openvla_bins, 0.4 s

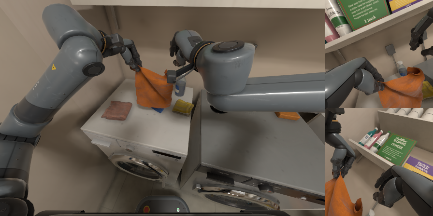R 46 -174 375, -17 -1 99, -15 -99 -4, 12, tips 17 34 123, 25 62 125, 6 63 125, -14 62 121. L -98 -166 429, 33 45 83, -15 89 -43, 0, tips 16 -37 125, 24 -52 125, 6 -51 125, -13 -47 121. Base. Head 0 46. Camera 1365, 0 -70 -72

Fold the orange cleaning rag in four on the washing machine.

128 128 128 128 128 128 124 128 115 128 129 141 128 128 142 128 127 141 128 127 128 127 131 127 128 0 128 128 128 128 128 128 128 128 128 128 128 128 128 128 128 128 128
